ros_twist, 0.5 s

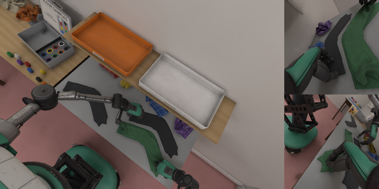R 400 -376 35, 0 0 -100, -9 100 0, 0, tips 16 36 125, 21 50 125, 6 52 127, -13 47 122, -28 49 109. L 564 -76 40, -1 0 -100, -52 85 0, 41, tips 15 -19 124, 21 -75 125, 4 -75 125, -12 -75 121, -28 -76 109. Base. Camera 322 -179 978, 38 15 -91, 58 -81 11

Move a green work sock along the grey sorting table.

right_twist: {linear: {x: -0.013, y: -0.009, z: -0.003}, angular: {x: -0.02, y: 0.00, z: 0.00}}
right_gripper: {position: 0.000}
right_thumb: {thumb_x: 0.000, thumb_y: 0.000, thumb_z: 0.000}
right_index: {index_x: 0.000, index_y: 0.000, index_z: 0.000}
right_middle: {middle_x: 0.000, middle_y: 0.000, middle_z: 0.000}
right_ring: {ring_x: 0.000, ring_y: 0.000, ring_z: 0.000}
right_little: {little_x: 0.000, little_y: 0.000, little_z: 0.000}
left_twist: {linear: {x: 0.000, y: 0.000, z: 0.000}, angular: {x: 0.00, y: 0.00, z: 0.00}}
left_gripper: {position: 0.041}
left_thumb: {thumb_x: 0.000, thumb_y: 0.000, thumb_z: 0.000}
left_index: {index_x: 0.000, index_y: 0.000, index_z: 0.000}
left_middle: {middle_x: 0.000, middle_y: 0.000, middle_z: 0.000}
left_ring: {ring_x: 0.000, ring_y: 0.000, ring_z: 0.000}
left_little: {little_x: 0.000, little_y: 0.000, little_z: 0.000}
cmd_vel: {linear: {x: 0.000, y: 0.000}, angular: {z: 0.000}}
